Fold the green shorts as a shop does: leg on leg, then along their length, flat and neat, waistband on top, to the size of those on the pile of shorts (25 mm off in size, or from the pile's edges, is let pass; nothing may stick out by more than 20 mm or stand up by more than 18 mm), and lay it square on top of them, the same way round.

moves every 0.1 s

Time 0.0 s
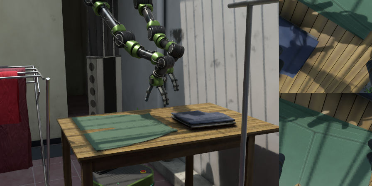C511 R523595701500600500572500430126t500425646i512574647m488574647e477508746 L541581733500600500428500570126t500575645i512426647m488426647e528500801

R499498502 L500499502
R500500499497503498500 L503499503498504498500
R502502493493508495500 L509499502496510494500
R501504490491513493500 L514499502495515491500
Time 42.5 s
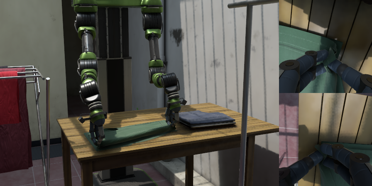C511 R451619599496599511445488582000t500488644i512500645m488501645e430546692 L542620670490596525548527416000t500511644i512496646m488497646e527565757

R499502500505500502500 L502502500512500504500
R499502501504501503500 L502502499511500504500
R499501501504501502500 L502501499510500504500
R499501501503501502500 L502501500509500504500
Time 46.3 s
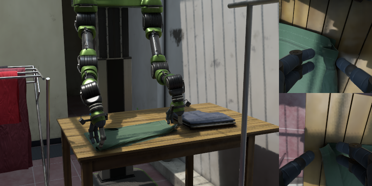C511 R452619595496599511445488583033t500474646i512525646m488524647e431541688 L544619665485591538546541421033t500526646i512475647m488475647e530556744

R501490500496500498500 L501490500492500497500
R500488500 L500489500492500497500
R500487501497500499500 L500488500492500497500
R500486501497500499500 L500488501492500497500
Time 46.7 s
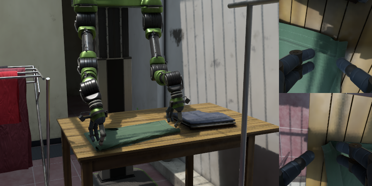C511 R452616595497600507445493583033t500474646i512525646m488524647e430544690 L544616664488595529547531418033t500526646i512475647m488475647e529560748

L501491502494500497500
hold
hold
L500499501
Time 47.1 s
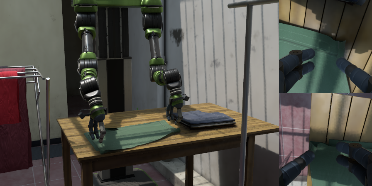C511 R452613595498600505445494583033t500474646i512525646m488524647e430546692 L544613664491597524548525416033t500526646i512475647m488475647e528562751

hold
hold
R500498502
hold
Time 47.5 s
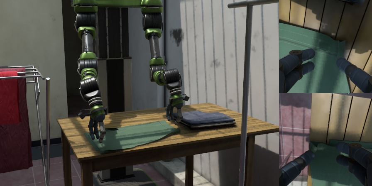C511 R452613595498600505445494583033t500474646i512525646m488524647e430546692 L544613664491597524548526416033t500526646i512475647m488475647e528562751

L500499502
hold
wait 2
R507499500499501500500t500496500i500505500m500505500 L496499495497496498500t500504500i500495500m500495500
R513499499498501499500 L493499488494493496500
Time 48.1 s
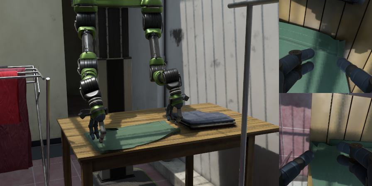C511 R453614595498600505445495584038t500472646i512527646m488526647e430546692 L543613663491597523550524417037t500528646i512473647m488473647e528562751

R518500499497502499500 L490500483492491495500i500496500m500496500
R518501499497502499500i500501500 L491501482491491495500
R517502500497502499500 L491502483492491495500t500501500
R516502500498502499500 L492502484492491496500
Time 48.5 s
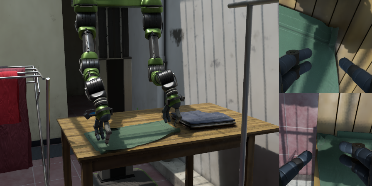C511 R459614594499600502447498585042t500470646i512529646m488529647e432546692 L540614657495599513560513421042t500530646i512471647m488471647e526561751

R514503500498502499500 L493502486493492496500
R512503501 L494502488493493497500
R510503501499501500500 L494503491495495497500
R507504501499501500500 L496503493496496498500
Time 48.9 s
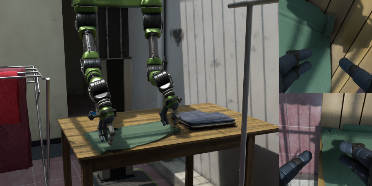C511 R463616593500600501449500586042t500470646i512529646m488529647e434545692 L538615652498600505566505425042t500530646i512471647m488471647e524561750

R505505501 L497504495497497499500
R504505501499501500500 L498506496497497499500
R503506502500501500500 L499507497
R503507502 L499508498498498499500
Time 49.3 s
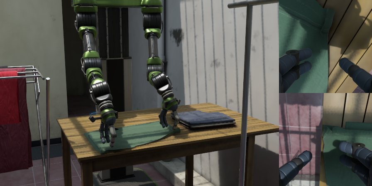C511 R464618593500600500450500586042t500470646i512529646m488529647e435544691 L537617650499600502569502427042t500530646i512471647m488471647e523561749

R502509502500501500500 L499510498
R502510502 L499511499498499500500
R502511501 L499512499
R502512501 L500513500499499500500
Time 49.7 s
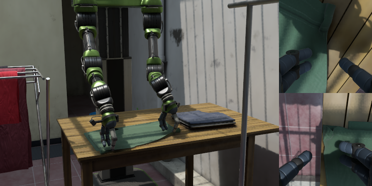C511 R465622593500600500450500587042t500470646i512529646m488529647e436542690 L537621650499600501569501428042t500530646i512471647m488471647e523560749

R501512501 L500515500
R500512502 L500514500
R500508503 L500510501
hold
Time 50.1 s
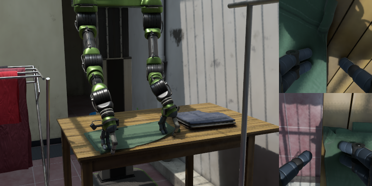C511 R465626593500600500450500587042t500470646i512529646m488529647e437539687 L537626649499600501570501428042t500530646i512471647m488471647e523560748

hold
hold
hold
R500499502500501500500
hold
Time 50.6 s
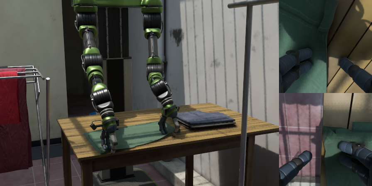C511 R465626593500600500451500587042t500470646i512529646m488529647e437539687 L537626649499600501570501429042t500530646i512471647m488471647e523560748

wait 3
Lm500500499
L501500500
hold
Rm500499500
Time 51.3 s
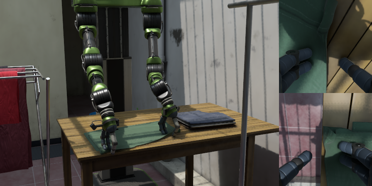C511 R465626593500600500451500587042t500470646i512529646m488529647e437538687 L537626649499600501570501429042t500530646i512471647m488471646e523560748

Ri500500501 L500500501499500499500
Lm500500501
Li500501500
L500500501500500500500
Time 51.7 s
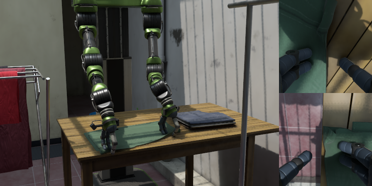C511 R465626593500600500451500587042t500470646i512529647m488529647e437538687 L537626649500600500570500429042t500530646i512471647m488471647e522560748

R500499503t500505500i500494500m500495500 Lt500495500i500505500m500505500
R499500504 L499500502
Rt500505500i500494500m500495500 L499500503t500495500i500505500m500505500
R498500504t500505500i500494500m500495500 L498500503t500495500i500505500m500505500
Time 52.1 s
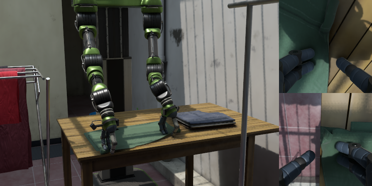C511 R465626593500600500451499587032t500475646i512524647m488524647e437539687 L537626650500600500570500429032t500525646i512475647m488475647e522560748

R498499504t500505500i500494500m500495500 L499500503t500495500i500505500m500505500
R498500504t500505500i500494500m500495500 L498500503t500495500i500505500m500505500
R499500504t500505500i500494500m500495500 L498500503t500495500i500505500m500505500
R499500504t500505500i500494500m500495500 L498500503t500495500i500505500m500505500
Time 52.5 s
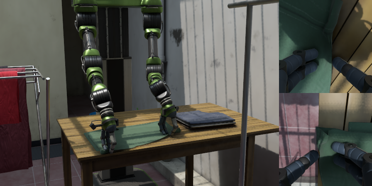C511 R465626594500600500451500587020t500482646i512518647m488519647e436541689 L536626650500600500570500429021t500519646i512481647m488481647e522560749

R498499505t500505500i500494500m500495500 L498500503t500495500i500505500m500505500
Rt500505500i500494500m500495500 L498500503t500495500i500505500m500505500
R498500504t500505500i500494500m500495500 Lt500495500i500505500m500505500
R499500504t500505500i500494500m500495500 L499500503t500495500i500505500m500505500
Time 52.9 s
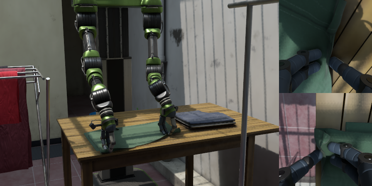C511 R464626595500600500451500587008t500487646i512512647m488513647e436543690 L535626651500600500570500429010t500513646i512486647m488486647e522561750

R498500504t500506500i500494500m500495500 L498500503t500495500i500505500m500505500
R498500504t500506500i500494500m500495500 L498500503t500495500i500505500m500505500
Rt500506500i500493500m500495500 Lt500495500i500506500m500505500
R499500503t500507499i500493499m500494500 Lt500494500i500506500m500506500
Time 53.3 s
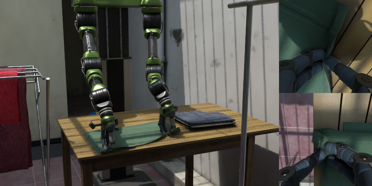C511 R464626596500600500451500587000t500492647i512507648m488508647e435545692 L535626652500600500570500429000t500507646i512491647m488490647e522561750

Rt500507499i500495499m500494500 L500500501t500494500i500506500m500506500
Rt500502499i500498499m500494500 Lt500494499i500507499m500506499
Rt500505498i500495498m500497499 Lt500497499i500508499m500507499
Rt500515493i500487494m500490495 Lt500492496i500507497m500506497
Rt500524487i500480490m500483491 Lt500481490i500515493m500514493
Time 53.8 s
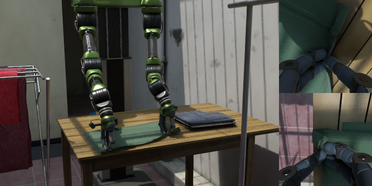C511 R464626596500600500451500587000t500493647i512506648m488505647e435545692 L535626652500600500570500429000t500507647i512493648m488493648e522561750

Rt500529481i500475486m500479487 Lt500472483i500522488m500521489
Rm500480489 Lt500470481i500524487m500523488
Rt500526483
Rt500522486i500479488 Lm500523488
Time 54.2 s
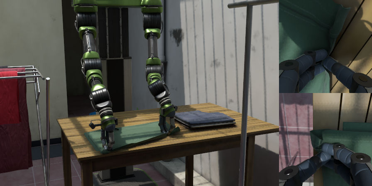C511 R464626596500600500451500587000t500500643i512503646m488501645e435545692 L535626651500600500570500429000t500504646i512494648m488494647e522561750

hold
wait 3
R499496503 L500496502
R498492504 L499492504
R498487506 L498489505
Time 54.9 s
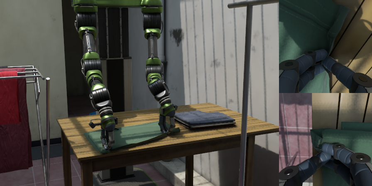C511 R464625596500600500451500587000t500500643i512502646m488501645e435547693 L535625652500600500570500429000t500504646i512494648m488494647e522562751

R497484507m500483490 L498487506
R497483510 L498487507
R496482511 L498487508
R495482514 L497487510
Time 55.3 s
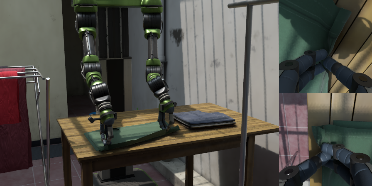C511 R462619599500600500451500587000t500500643i512502646m488501645e434551698 L534621654500600500570500429000t500504646i512494648m488494647e521563753

R494481515 L496486511500501500500
R493481518 L496486512
R493481518 L496487512500501500500
R494486513 L497491510
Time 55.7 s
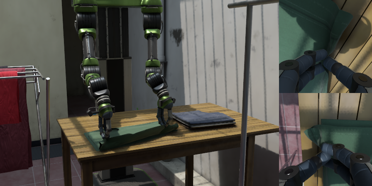C511 R460614604500600500451500587000t500500643i512502646m488501645e432557704 L532617657500600500569500428000t500504646i512494648m488494647e521565757

R497492507
R499497503
hold
hold
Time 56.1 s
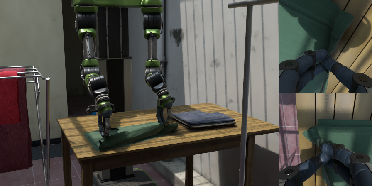C511 R460612606500600500451500587000t500500643i512502646m488501645e431558706 L532616658500600500569500428000t500504646i512494648m488494647e521565758

hold
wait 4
R501498501
hold
hold
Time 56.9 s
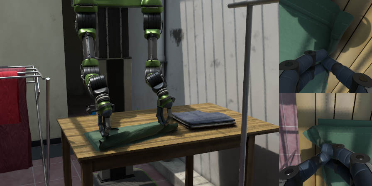C511 R460612606500600500451500587000t500500643i512502646m488501645e431558706 L532616658500600500569500428000t500504646i512494648m488494647e521565758

R500499502
hold
hold
R497488509 L498492507500501500500
R494478517 L495485514
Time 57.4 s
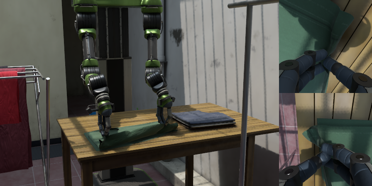C511 R459611607500600500451500587000t500500643i512502646m488501645e431558706 L532615659500600500569500427000t500504646i512494648m488494647e521566758

R491469523 L493479519
R490468526500499500500 L493478521500501500500
R490468525 L493478520
R491470525 L493480520500502500500
